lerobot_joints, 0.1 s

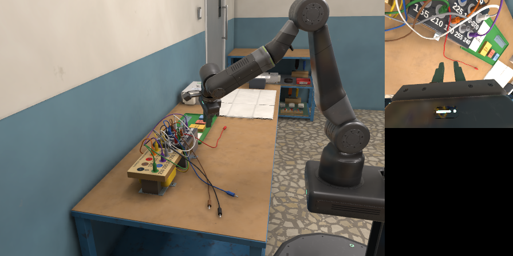R joints -12 30 91 -27 57 -6, 567 -37 161, 16 -36 -92, 51 -77 39, 23. Torso joints 322. Base. Camera 294 1139 628, 25 -89 -38, -96 -26 -3
{"j1.pos": -12.2, "j2.pos": 29.9, "j3.pos": 91.2, "j4.pos": -27.3, "j5.pos": 57.0, "j6.pos": -5.7, "grip.pos": 21, "t1.pos": 322.1, "forward.pos": 0.0, "left.pos": 0.0, "turn_left.pos": 0.0}

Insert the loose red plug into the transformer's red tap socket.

{"j1.pos": -8.8, "j2.pos": 33.0, "j3.pos": 89.9, "j4.pos": -31.1, "j5.pos": 61.3, "j6.pos": -18.6, "grip.pos": 21, "t1.pos": 322.1, "forward.pos": 0.0, "left.pos": 0.0, "turn_left.pos": 0.0}
